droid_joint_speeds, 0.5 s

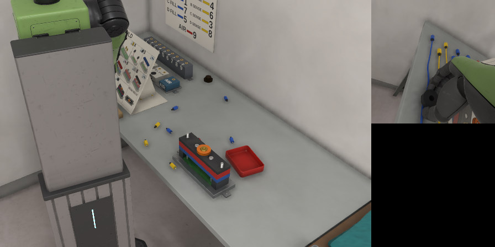R joints 32 2 44 -40 3, 649 -182 18, -1 0 -100, 100 -7 -1, 31, tips 15 23 125, 24 69 126, 6 68 125, -10 40 66. Torso joints 835. Base. Camera -1111 125 1085, 72 -34 -60, -41 -91 2

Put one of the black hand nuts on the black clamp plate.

[0.00, 0.00, -0.01, 0.01, 0.00, 0.86, 0.003, 0.042, -0.009, -0.002, -0.026, -0.004, 0.000, -0.025, -0.007, 0.000, 0.000, -0.011, 0.000, 0.000, 0.000, 0.000]
